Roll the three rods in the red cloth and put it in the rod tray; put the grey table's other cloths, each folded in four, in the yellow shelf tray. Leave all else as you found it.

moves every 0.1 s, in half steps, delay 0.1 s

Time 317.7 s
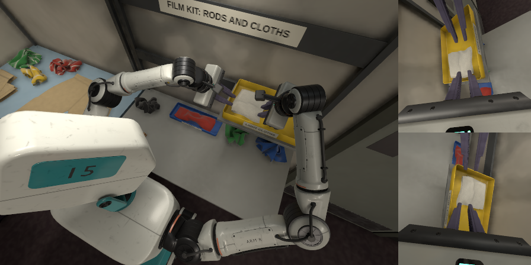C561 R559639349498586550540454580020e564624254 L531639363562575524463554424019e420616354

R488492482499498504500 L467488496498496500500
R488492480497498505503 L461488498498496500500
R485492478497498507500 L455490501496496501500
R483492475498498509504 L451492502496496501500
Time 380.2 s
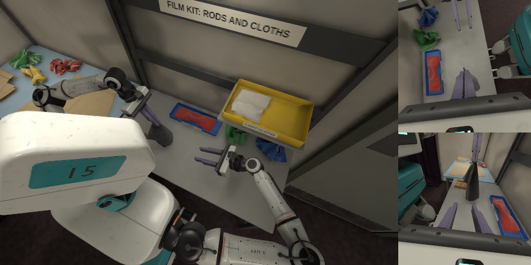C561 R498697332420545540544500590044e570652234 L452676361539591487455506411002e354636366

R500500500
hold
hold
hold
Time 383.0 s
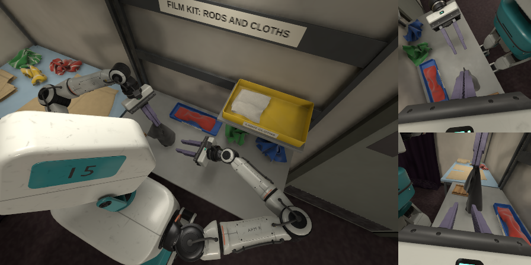C561 R474700345419543539543501590041e570655256 L452677361534591476431507428002e358637368

R461504520 L500512500500508500500e502506502
R469506518 L500514500500506500500
R476504515500500500500 L500512500500506500500
R482502510 L500510500
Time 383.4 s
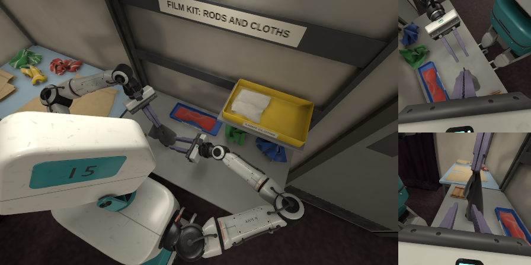C561 R466701349418543539543500590041e568655266 L452680360532591475427507433002e359638369

R487502505 L500508500500502500500
R493500504 L500506500500502500500
R496500503
hold
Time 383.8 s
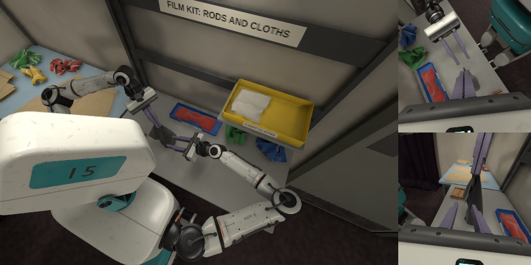C561 R464702350418543539543500590041e567655269 L452681360532591474425507434002e359639369

hold
hold
hold
hold
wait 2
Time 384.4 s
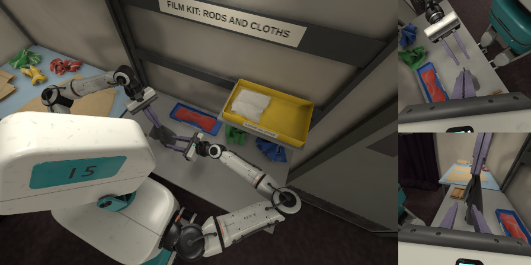C561 R464702351418543539543500590041e567655270 L452681360532591474425507434002e359639369

hold
hold
hold
hold
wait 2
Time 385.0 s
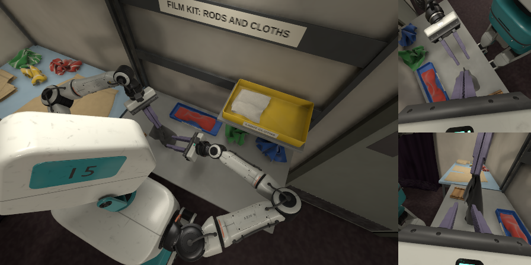C561 R464702351418543539543500590041e567655270 L452681360532591474425507434002e359639369

R498502502
R495502503
R493502505
R491504508
R486506513
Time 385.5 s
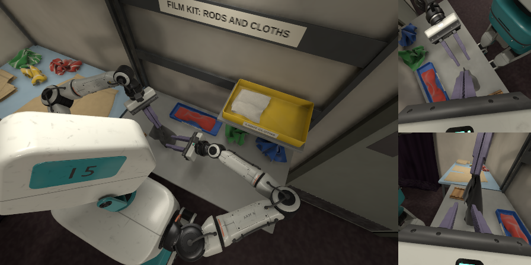C561 R463702351418543539543500590041e567655271 L452681360532591474425507434002e359639369

R482508514
R478510515
R476512513
R474514513
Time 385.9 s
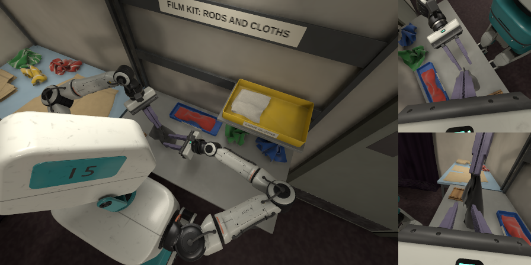C561 R458704354418543539543500590041e565655276 L452681360532591474425507434002e359639369

R474514513
R475512509
R478510504
R484508503
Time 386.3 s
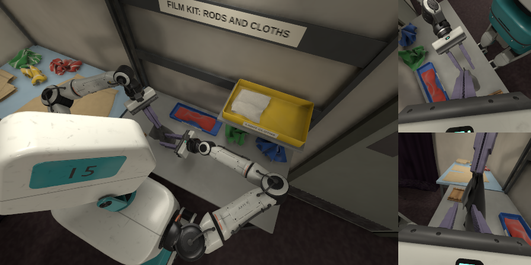C561 R453707357418543539543500590041e562656282 L452681360532591474425507434002e359639369

R488506500
R489504498
R491502498
hold
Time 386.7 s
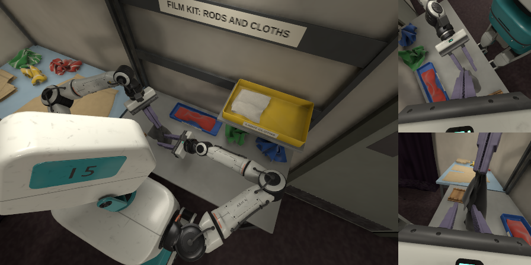C561 R450708357418543539543500590041e560655285 L452681360532591474425507434002e359639369

hold
hold
hold
hold
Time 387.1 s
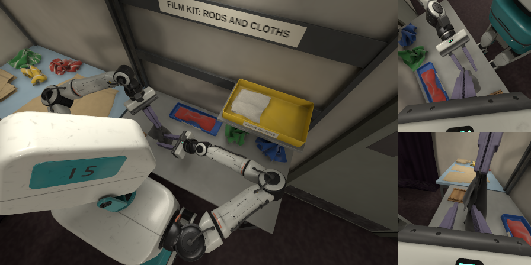C561 R450708357418543539543500590041e560655286 L452681360532591474425507434002e359639369

hold
hold
hold
hold
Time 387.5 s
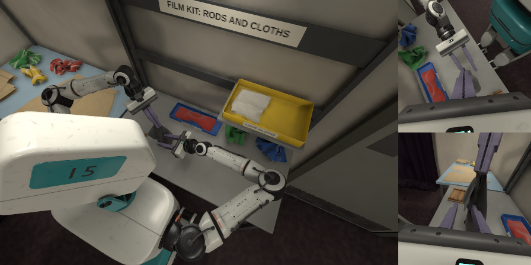C561 R450708357418543539543500590041e560655285 L452681360532591474425507434002e359639369

hold
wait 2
R498502502500500500488
R497502505500500500477
R497502505
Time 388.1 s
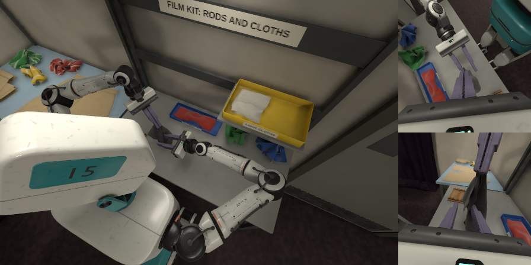C561 R450708357418543539543500590041e560655286 L452681360532591474425507434002e359639369

R496502503
hold
R498502500
R500500500500500500491
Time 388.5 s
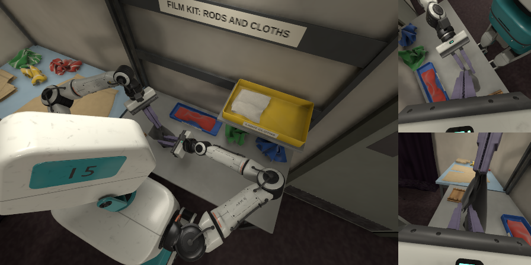C561 R449709358418543539543500590018e559656287 L452681360532591474425507434002e359639369

R500500500500500500482
Re500498500
hold
hold
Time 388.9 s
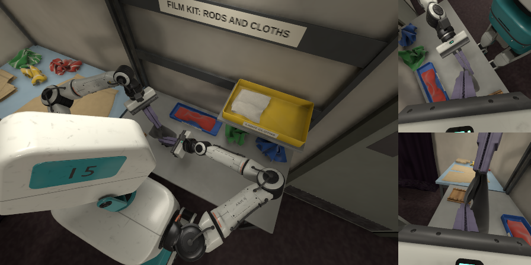C561 R449709358418543539543500590003e559655287 L452681360532591474425507434002e359639369

hold
hold
hold
hold
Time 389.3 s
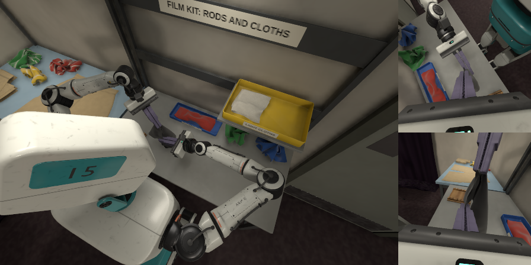C561 R449709358418543539543500590003e559655287 L452681360532591474425507434002e359639369

hold
hold
hold
hold
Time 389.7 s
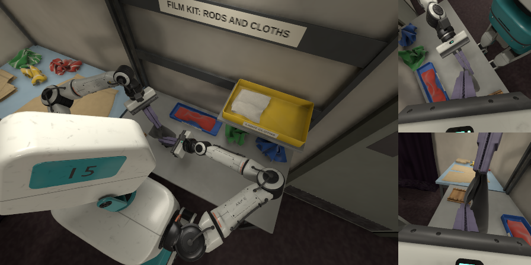C561 R449709358418543539543500590003e559655287 L452681360532591474425507434002e359639369

hold
R504498499 L500498500
R507496496500500498500 L502496498500500498500
R509494494499500496500 L504496497
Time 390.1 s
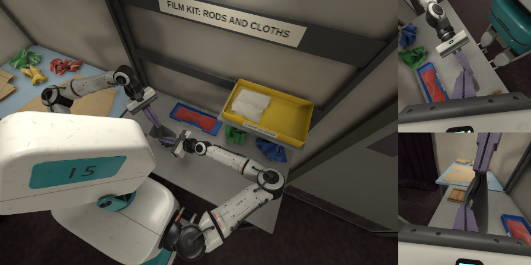C561 R450708358418543539543500590003e559655286 L452681360532591474425507434002e359639369

R511492494499500494500 L504496497500498498500
R513492495499500494500 L504494497
R513492493498502492500e497458496 L504492497500498498500
R515490491498502492500e497450495 L505492497499498496500
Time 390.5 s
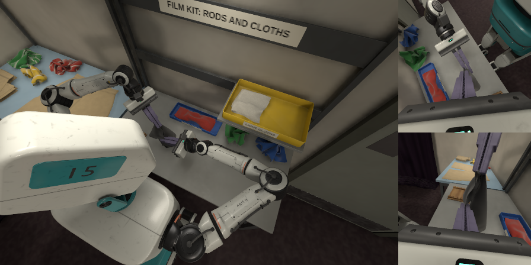C561 R452707356420546539544499590003e560650285 L453680360533591474426508433002e359639369

R517486493498502490500 L505492497501498496500
R520486490496500489500 L505490495501496496500
R522484487496500489500 L505488495499496496500
R526480487498502488500e498458478 L507486495499496494500
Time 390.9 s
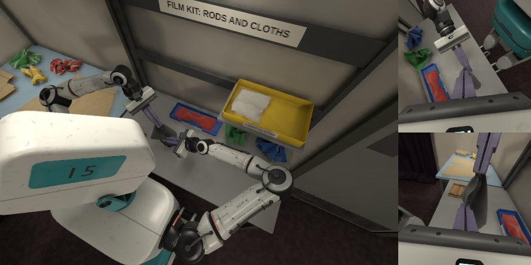C561 R456704354425553539545498589003e559639283 L454678359537590475428510431002e358639368

R528476486497502486500 L509486494499496494500
R530472486497502484500 L509486492499496494500
R531472484496502482500 L509484492499494494500
R531468484496502480500 L511482492499494494500
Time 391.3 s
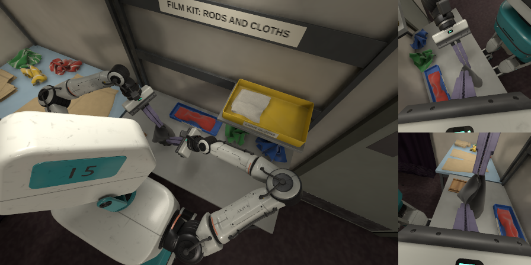C561 R462698351431561539546494589003e558628277 L456675357541588476431513429002e357638368

R533464483494502481500e493458465 L513480491498494492500
R535462483494502481500 L513480491500494492500
R535460483496502478500 L513478491500492492500
R533458483496502478500 L510478490498494492500
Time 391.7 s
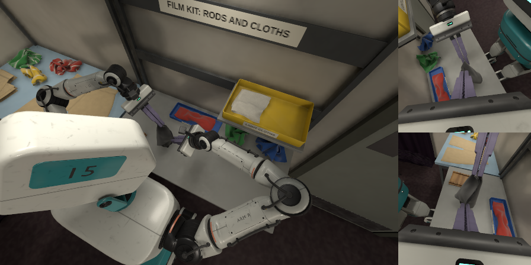C561 R470690347442572538546491588003e557618269 L459670356547585478436516425002e356638367

R533458483496504478500 L510478490498494492500
R534456485493504477500e487472474 L513478491498492492500
R532454486493502477500e488478482 L515478491500492492500
R530454486496502478500e486474480 L513478491500494492500
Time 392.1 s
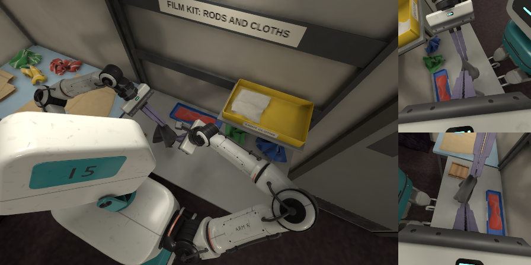C561 R477680343456582536547486587003e554610262 L461665353553582480441519422002e355637367

R528456486496502478500 L511480492498494492500
R526456487496502478500 L510480490498494492500
R526458489496502480500e489486494 L511480492498494492500
R525458491496504482500e489490498 L511482494499492494500
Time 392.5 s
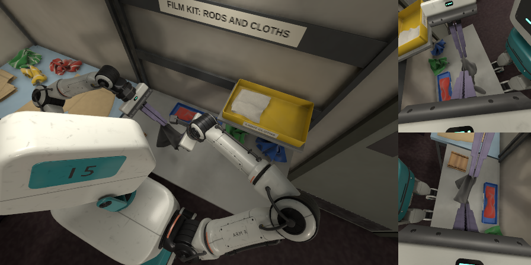C561 R483670340470589534545482587003e550605258 L464661351559578482446522419002e354636366

R523462491495504483500 L509484494501494494500
R518464490495502483500e486486501 L507484495501494494500
R516464491497502484500e493492505 L505486497499494496500
R517468495497502486500 L505488497499496496500
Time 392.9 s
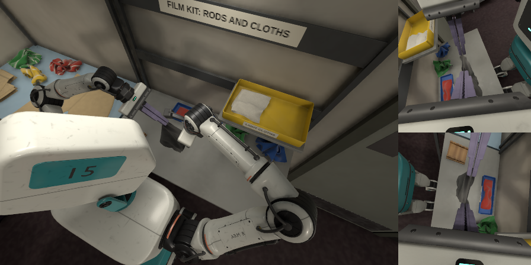C561 R488662338483593532545479587003e547602258 L466657350564575484451524416002e354635365

R515472495498502488500 L505490497502496498500
R511476494498500490500 L504492499502496498500
R509478494498500490500e493496504 L502492500500496498500
R509480496498502492500e495500507 L502494500
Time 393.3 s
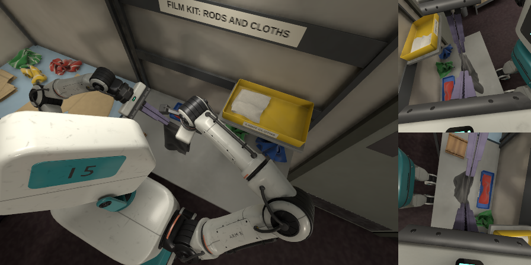C561 R490656337491595530544476587003e545599259 L468654348567573485454525415002e354634365

R510484498498502492500e497500507 L500496500500498500500
R508486498499500494500 L500496500502496500500
R506486499499500494500 L498496500
R505488497 L498498500500498500500
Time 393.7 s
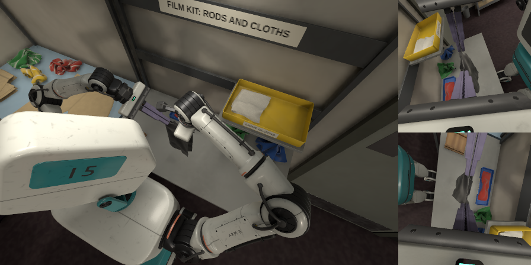C561 R492653337496596529543475587003e543599261 L469653348568572487456526414002e354633365

R505490497499500496500 L500500502
L498502502
hold
hold
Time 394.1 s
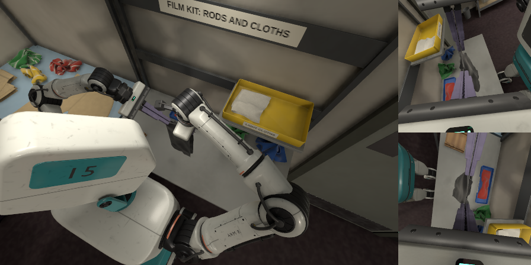C561 R492651336498596529543475587003e542598261 L469652348569571486457526414002e354633365

hold
hold
hold
hold
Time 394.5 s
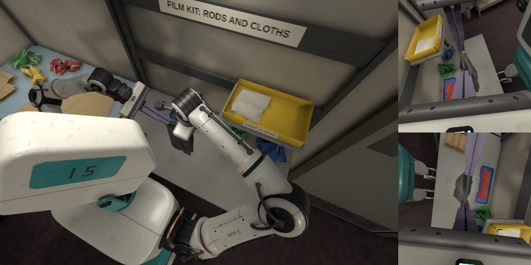C561 R492651336498596529543475587003e542598261 L469652347569571486457526414002e354633365

hold
hold
hold
R504494499502500500500 L500500502500498502500
R508490498 L502496500500496502500
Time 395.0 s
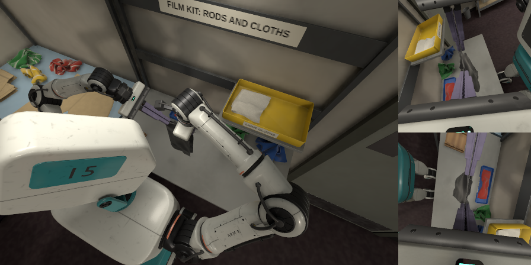C561 R492651336498596529543475587003e542598261 L469652347569571486457526414002e354633365

R509488496502500500500 L504492499502496502500
R509488496502500498500 L506492499504500501500
R511486496504500497500 L508490498504500501500
R513484495e511506492 L510486498504500501500
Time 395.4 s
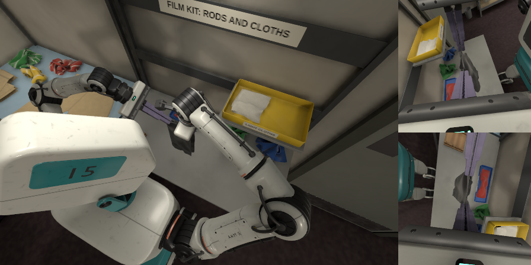C561 R494648336500595530542473587003e542598260 L471650347570571488458527414002e355632365

R515480495504500499500e515510493 L512482498504500501500
R517478495506500499500e513510493 L514482497506500501500
R519474494505500497500 L517478495506498499500
R521470492505502497500 L519474494508498498500e519470494
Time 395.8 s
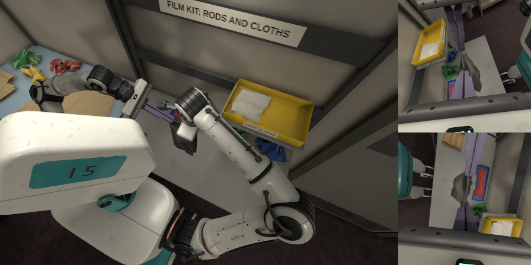C561 R497644334501594533542470586003e545600258 L474645345570570490458530415002e358628365

R523466491507502496500 L521468494508500498500
R527462491509500496500 L525464493510500498500
R529458490511500496500 L529460492512500498500
R531454490511500494500 L533456491512500498500
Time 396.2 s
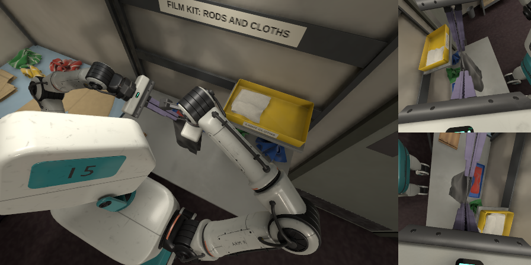C561 R502636333503592538542464583003e546600254 L480638344572569495459536416002e364622364

R533450489511500494500 L535452491511500496500
R537448491513500493500e511510484 L535448491513498495500
R539442490515500493500e511512484 L537444493517498493500
R538438488516500491500e506506478 L539440492519500492500
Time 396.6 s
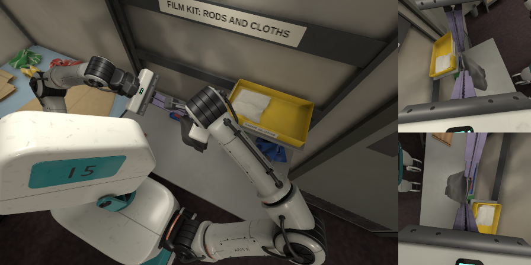C561 R509625330508588547540454580003e548601250 L487627341574567501460545420002e372615362

R539432490518502490500e503500473 L541434492518500490500
R541430492520502490500e500500471 L541430492520500490500
R542428494522500489500e501502473 L542428496524500489500
R544426495522500487500 L544426497524500489500
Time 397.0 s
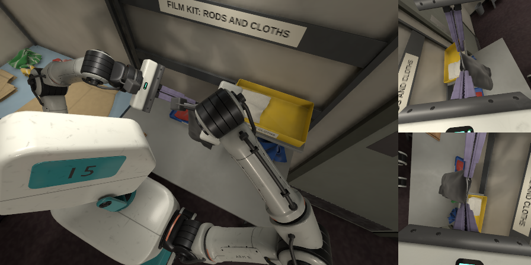C561 R518611328514580559536441572003e549602244 L496612339579561509463559428002e380607357

R544428495522500487500e508508490 L544428497522498489500
R544432497522500489500e511512494 L545434501522498489500
R549440500520500490500 L549442502522500489500
R551448502518500490500 L552448504520500490500
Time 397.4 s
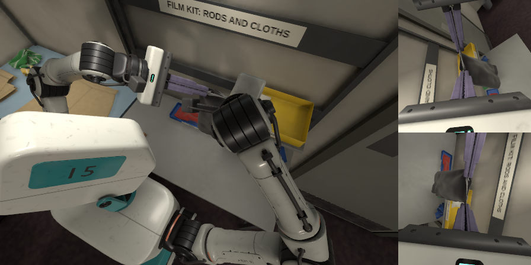C561 R528595327520568571531427561003e550603242 L506597338583552519468572439002e388599350

R556452505518500490500 L556452507518500490500
R563454508517502493500 L564456512516500491500
R566460513515502493500 L567462517515498491500
R563466520515500493500 L564468522513498491500
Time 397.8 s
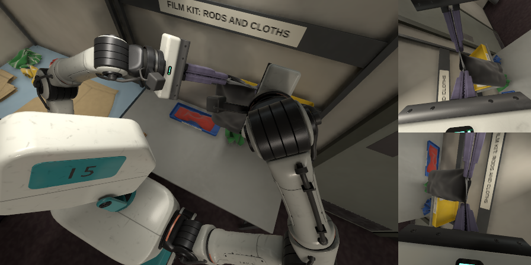C561 R541585329524557578526418552003e552606240 L519587340586544524473581449002e398596344

R555476522513500493500e514516509 L554476526511500494500
R546484526509500494500e513514514 L547484529509500496500
R536490529507500496500 L537492533507498496500
R530496529 L529498533505498497500
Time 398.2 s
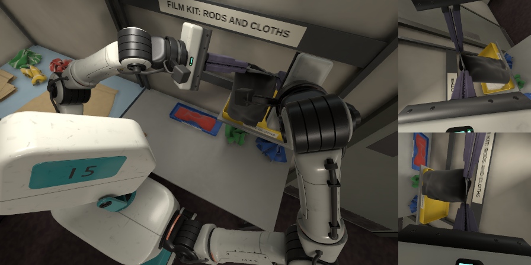C561 R552580334526550583522414545003e555609242 L531582345588539528476586455002e409596340

R524500528504500499500 L524500530505500497500
R520502529504500497500 L520502531
R518504527504500497500 L518504529
R517504523 L515506526502500498500
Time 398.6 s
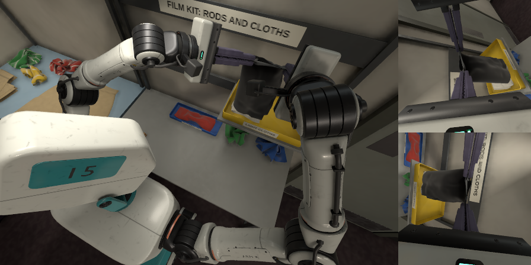C561 R558580340526548584521412543003e556610244 L536582352589537528477587457002e413598341

R514504520 L513506522
R512504518502500500500 L510504520502498500500
R509504516 L508504519
R509504513 L507504515
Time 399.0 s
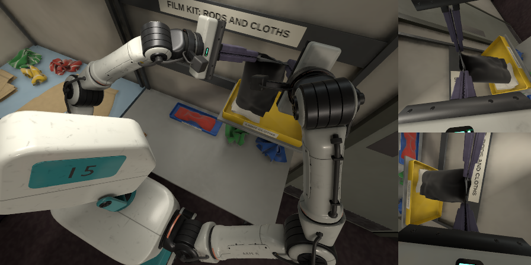C561 R561581345527547584521412542003e556611246 L539583356589536529478588458002e416600341

R507504513 L507506515
R506504511 L505506513
hold
R502500502 L500500502502500500500
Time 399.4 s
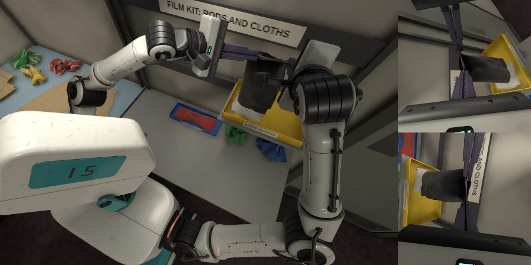C561 R562582348527546584521412542003e557611248 L540585359589536529478588458002e418601342

hold
hold
hold
hold
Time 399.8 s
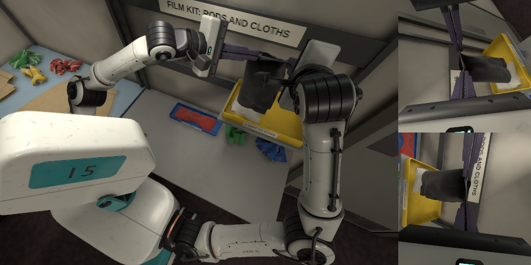C561 R562582348527546585521412542003e557611248 L540585359589535529478588459002e417602342

hold
hold
hold
hold
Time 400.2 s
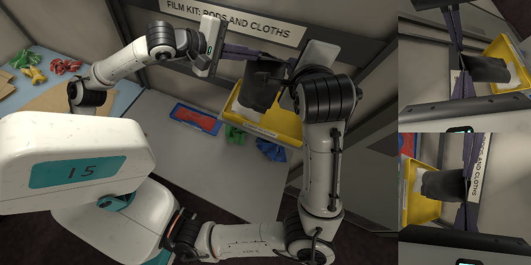C561 R562582348527546584521412542003e557611248 L540584359589535529478588459002e417602342

hold
hold
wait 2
R500502500 L500502502
R500506502 L501504504
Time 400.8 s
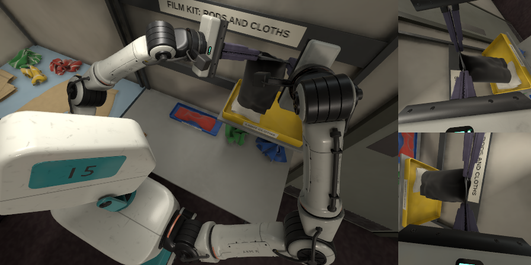C561 R562582348527546584521412542003e557611248 L540584359589535529478588459002e417602342

R503510505 L501506506498498498500
R503510505 L502506508
R503512505 L501510506500500500500
R501514506 L501512506
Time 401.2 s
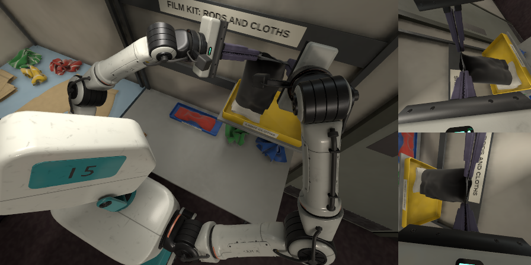C561 R563584349527546584521412542003e558612248 L541585360589535529479588457002e417602343

R502518508e504506491 L504514507
R504520507 L504518507
R503522505 L503522505
R503528504 L501526506
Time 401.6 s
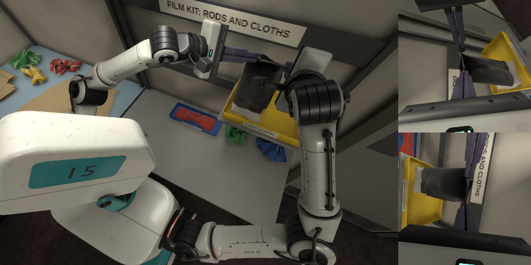C561 R563588350527546584521412542003e559614247 L541589361589535529479588458002e417603345

R503532505 L502532508
R504534507 L504534507
R507534513498500500500 L507534513498500500500
R510534520496500503500 L510534520496500501500
